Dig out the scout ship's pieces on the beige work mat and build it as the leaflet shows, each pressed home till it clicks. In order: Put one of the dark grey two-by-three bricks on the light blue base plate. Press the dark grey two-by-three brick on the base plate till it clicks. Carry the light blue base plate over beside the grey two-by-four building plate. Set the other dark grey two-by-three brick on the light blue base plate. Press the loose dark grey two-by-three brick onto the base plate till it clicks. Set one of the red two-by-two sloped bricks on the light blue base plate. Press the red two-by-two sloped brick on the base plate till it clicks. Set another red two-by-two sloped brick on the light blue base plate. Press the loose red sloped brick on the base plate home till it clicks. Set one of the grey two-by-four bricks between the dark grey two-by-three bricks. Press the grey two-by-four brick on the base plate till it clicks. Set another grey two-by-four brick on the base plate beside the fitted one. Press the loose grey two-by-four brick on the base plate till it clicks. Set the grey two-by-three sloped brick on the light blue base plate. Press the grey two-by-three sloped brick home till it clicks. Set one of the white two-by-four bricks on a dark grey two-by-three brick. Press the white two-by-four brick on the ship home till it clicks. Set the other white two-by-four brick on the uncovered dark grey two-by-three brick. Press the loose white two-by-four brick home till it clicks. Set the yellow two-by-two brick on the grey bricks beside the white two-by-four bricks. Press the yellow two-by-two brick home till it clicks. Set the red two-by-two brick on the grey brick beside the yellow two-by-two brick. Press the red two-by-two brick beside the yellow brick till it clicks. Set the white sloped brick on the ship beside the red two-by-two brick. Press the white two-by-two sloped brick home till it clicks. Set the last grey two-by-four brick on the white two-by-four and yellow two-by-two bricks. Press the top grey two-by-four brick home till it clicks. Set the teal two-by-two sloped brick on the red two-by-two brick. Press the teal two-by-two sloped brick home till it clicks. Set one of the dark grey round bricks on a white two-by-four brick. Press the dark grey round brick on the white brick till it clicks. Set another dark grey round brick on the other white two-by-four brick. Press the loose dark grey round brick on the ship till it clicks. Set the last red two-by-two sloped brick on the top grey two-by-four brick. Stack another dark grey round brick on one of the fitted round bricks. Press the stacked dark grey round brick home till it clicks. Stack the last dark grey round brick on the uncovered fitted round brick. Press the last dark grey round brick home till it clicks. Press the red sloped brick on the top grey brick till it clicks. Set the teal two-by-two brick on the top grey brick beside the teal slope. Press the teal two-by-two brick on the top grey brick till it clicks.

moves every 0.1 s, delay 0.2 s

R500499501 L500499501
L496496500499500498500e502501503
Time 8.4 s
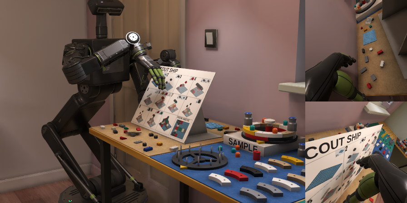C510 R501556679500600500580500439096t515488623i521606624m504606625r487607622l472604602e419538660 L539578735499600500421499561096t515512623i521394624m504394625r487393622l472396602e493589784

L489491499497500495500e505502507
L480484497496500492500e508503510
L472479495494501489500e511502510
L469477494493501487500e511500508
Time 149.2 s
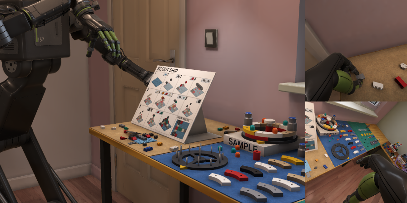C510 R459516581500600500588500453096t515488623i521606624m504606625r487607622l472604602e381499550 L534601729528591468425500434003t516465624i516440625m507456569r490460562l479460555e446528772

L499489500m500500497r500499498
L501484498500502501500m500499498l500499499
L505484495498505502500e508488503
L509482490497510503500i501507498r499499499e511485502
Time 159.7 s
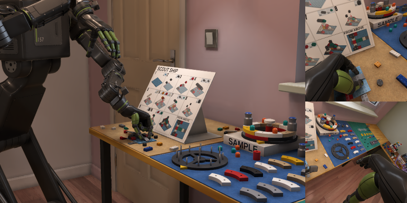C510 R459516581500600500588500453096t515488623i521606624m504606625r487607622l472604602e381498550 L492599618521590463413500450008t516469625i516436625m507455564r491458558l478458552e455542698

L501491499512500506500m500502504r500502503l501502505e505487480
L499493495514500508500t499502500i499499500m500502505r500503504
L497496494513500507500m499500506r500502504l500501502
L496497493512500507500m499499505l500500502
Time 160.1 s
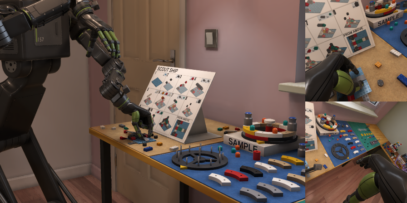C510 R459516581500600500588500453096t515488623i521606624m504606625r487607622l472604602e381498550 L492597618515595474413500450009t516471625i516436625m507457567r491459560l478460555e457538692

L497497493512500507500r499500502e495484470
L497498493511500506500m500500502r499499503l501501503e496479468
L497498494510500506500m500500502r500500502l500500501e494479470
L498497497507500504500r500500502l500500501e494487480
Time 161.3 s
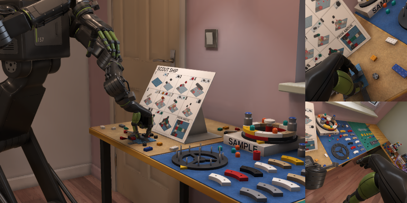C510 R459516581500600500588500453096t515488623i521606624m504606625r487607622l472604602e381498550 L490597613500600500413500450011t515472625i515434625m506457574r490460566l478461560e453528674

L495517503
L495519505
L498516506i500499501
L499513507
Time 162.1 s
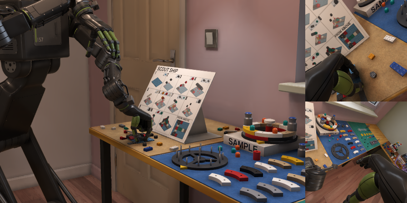C510 R459516581500600500588500453096t515488623i521606624m504606625r487607622l472604602e381499550 L490599613501600500413501451010t515473625i516438625m506457574r490460566l478461560e453527673

L499490502i500501499
hold
hold
hold
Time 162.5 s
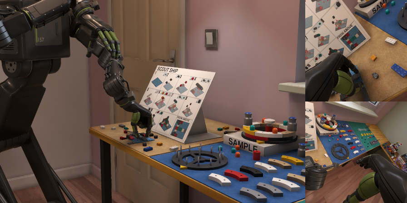C510 R459516581500600500588500453096t515488623i521606624m504606625r487607622l472604602e381499550 L490596613500600500413500450012t515472625i515434626m506457574r490460566l478461560e455527674

L497498505500504500500t500506500i500494500
L493497510500508500500t500508500i500492500
L489497517500512500500
L485496521499516500500
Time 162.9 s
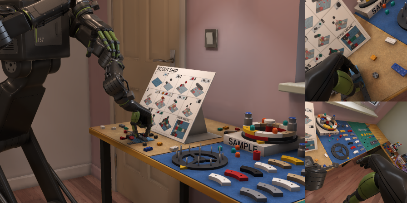C510 R459516581500600500588500453096t515488623i521606624m504606625r487607622l472604602e381499550 L489595614500600500411500454015t515474625i515432625m506457574r490460566l478461560e457528678

L484496523500517500500e518503535
L484497522500518500500e516500532
L484497521500518500500e514500531
L483497521500517500500e512499530
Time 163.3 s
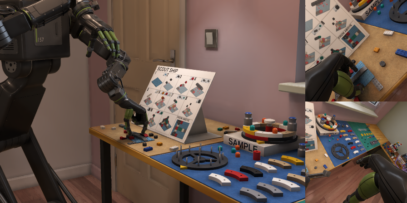C510 R459516581500600500588500453096t515488623i521606624m504606625r487607622l472604602e381498550 L483594623500600500403500476023t515480625i515427625m506457574r490460566l478461560e465530694

L484497521500517500500
L484498522500518500500
L484499522500518501500
L484498522500517501500
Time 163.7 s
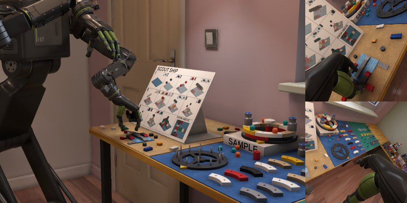C510 R459516581500600500588500453096t515488623i521606624m504606625r487607622l472604602e381498550 L476593631501600500400501502023t515480625i515427625m506457574r490460566l478461560e469529707

L484499522500517500500
L484499521500517500500e507491526
L484500521500517500500
L485499521500518500500
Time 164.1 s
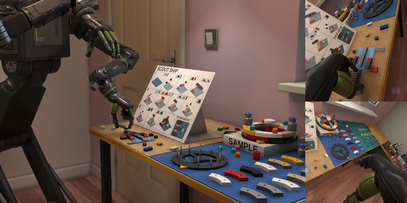C510 R459516581500600500588500453096t515488623i521606624m504606625r487607622l472604602e381498550 L468593640500600500404500529023t515480625i515427625m506457574r490460566l478461560e472527719

L484500521500518500500
L484500521500517500500
L484501521501517501500
L484501521500517501500e502488523
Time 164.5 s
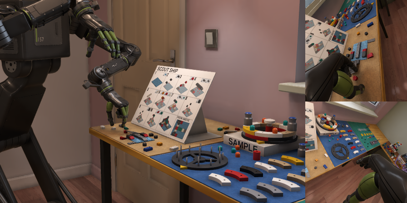C510 R459516581500600500588500453096t515488623i521606624m504606625r487607622l472604602e381498550 L461593649501600500415501553023t515480625i515427625m506457574r490460566l478461560e473523731

L484501521500518500500
L484501521500518500500
L484501521500517500500
L484502521500517500500
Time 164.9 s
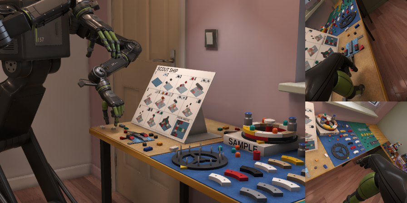C510 R459516581500600500588500453096t515488623i521606624m504606625r487607622l472604602e381499550 L455594658500600500432500574023t515480625i515427625m506457574r490460566l478461560e473519742

L484503521500517500500
L484503520500517500500e498488518
L487502517500514501500
L491501512500510501500
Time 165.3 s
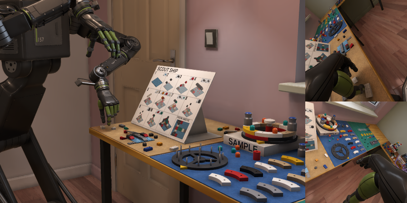C510 R459516581500600500588500453096t515488623i521606624m504606625r487607622l472604602e381499550 L448595667500600500453500588023t515480625i515427625m506457574r490460566l478461560e471514751

L495500506500505500500
L498500502
hold
hold
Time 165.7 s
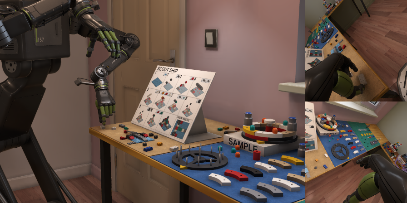C510 R459516581500600500588500453096t515488623i521606624m504606625r487607622l472604602e381499550 L444596671500600500465500594023t515480625i515427625m506457574r490460566l478461560e471512754

hold
L499499500
L499499499
hold
L499500500
hold
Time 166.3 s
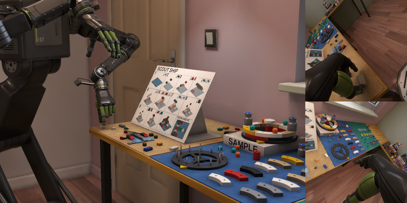C510 R459516581500600500588500453096t515488623i521606624m504606625r487607622l472604602e381499550 L444596671500600500465500594023t515480625i515427625m506457574r490460566l478461560e471513754

hold
hold
L499500502
L499502503
L499506502
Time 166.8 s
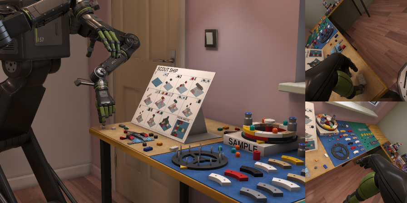C510 R459516581500600500588500453096t515488623i521606624m504606625r487607622l472604602e381499550 L444596671500600500465500594023t515480625i515427625m506457574r490460566l478461560e470513754

L499509501
L499509500
L499507500
hold
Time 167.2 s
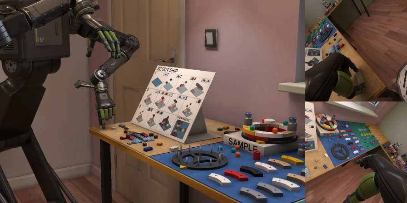C510 R459516581500600500588500453096t515488623i521606624m504606625r487607622l472604602e381499550 L444600672500600500465500594023t515480625i515427625m506457574r490460566l478461560e470515754

L500501501
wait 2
Lt500494500i500505500
L500500501
hold
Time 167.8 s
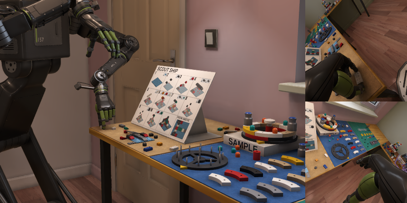C510 R459516581500600500588500453096t515488623i521606624m504606625r487607622l472604602e381499550 L444601672500600500465500594023t515480624i515427625m506457574r490460566l478461560e470515753

L500500500t500494500i500505500
Lt500494500i500505500
Lt500498500i500501500
Lt500493498i500505498m500500499r500499499l501500499
Lt501487497i501510497m500500497r500500497l501500497
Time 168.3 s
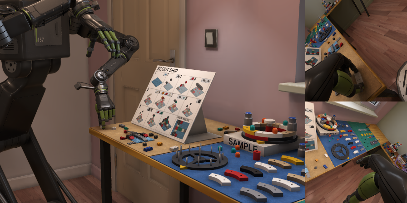C510 R459516581500600500588500453096t515488623i521606624m504606625r487607622l472604602e381499550 L444600672500600500465500594017t515476625i515432626m506457574r490460566l478461560e470515754

Lt501484496i502514496
Lm500500497r500500497
Lt501484496m500500497r500500497l501500497
Lm500500497r500500497
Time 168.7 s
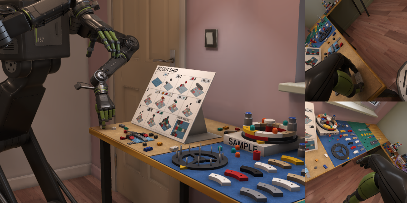C510 R459516581500600500588500453096t515488623i521606624m504606625r487607622l472604602e381499550 L444601672500600500465500594015t515475625i516433625m506457572r490460563l479461557e470515754

Lm500500497r500500497
Lm500500497r500500497l500500498
hold
L499496500m500500497r500499498l500500498
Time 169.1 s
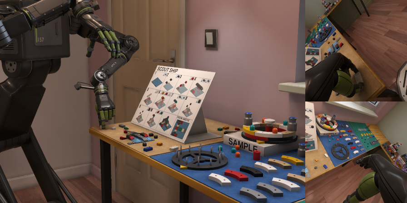C510 R459516581500600500588500453096t515488623i521606624m504606625r487607622l472604602e381499550 L444601672500600500465500594015t515475624i516433625m506457568r490460560l479461555e470515754

L499490500
L501487499500498500500
L504490496500495500500i501514496m500499498r499499499l500499499e503497495
L506493492500490500500e504502490
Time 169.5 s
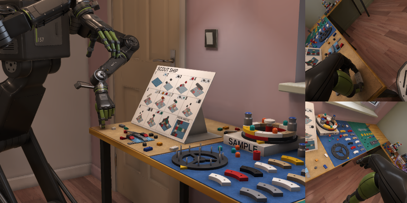C510 R459516581500600500588500453096t515488623i521606624m504606625r487607622l472604602e381499550 L444598672500600500464500593015t515475624i516433625m506457565r491460558l479461552e470514754

L509494488500485500500
L511494485500483500500m500499499r500499499l500499499
L512494485500482500500
L512494485500482499500
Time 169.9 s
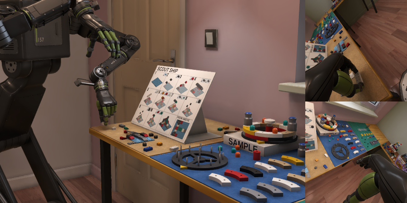C510 R459516581500600500588500453096t515488623i521606624m504606625r487607622l472604602e381499550 L448595667499600500449500586015t515475624i515433625m506456563r490459557l479460552e471516749

L512494485500482499500r500498499l500499500
L512495486500482500500e502509478
L512496486500482500500e502508477
L512496485500482499500
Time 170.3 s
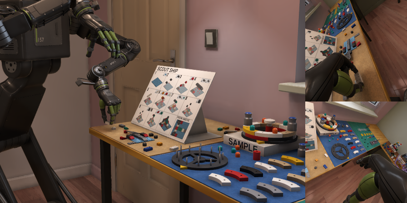C510 R459516581500600500588500453096t515488623i521606624m504606625r487607622l472604602e381499550 L453593661500600500427500569016t515475624i515433625m506455563r490457556l478458551e472521741

L511497485500482500500
L512497485500482500500
L512498486500482500500
L512498486500482499500
